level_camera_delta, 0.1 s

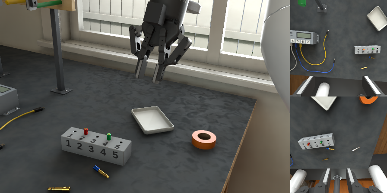R 18 203 566, -24 91 -33, 86 4 -50, 30. L -273 94 651, 0 100 0, 93 0 -37, 85. Camera 423, 1 42 91, 100 -4 0

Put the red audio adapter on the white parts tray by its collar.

R469530523487505509500 L500500500500500500500
